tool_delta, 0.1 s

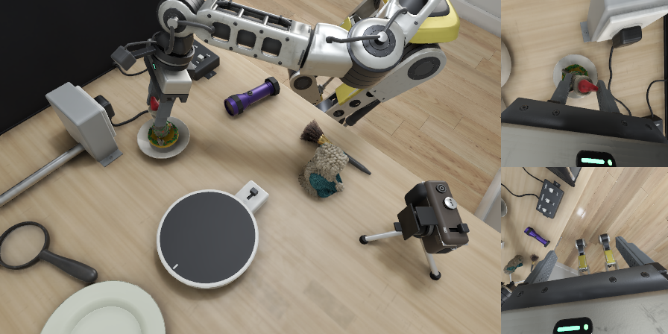R -6 258 817, 0 100 0, -6 0 100, 110. L -142 515 428, -31 94 -14, -41 0 91, 45. Camera 604, 7 86 51, 100 -8 0

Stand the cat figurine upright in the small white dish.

R500500500 L495500515500500500490
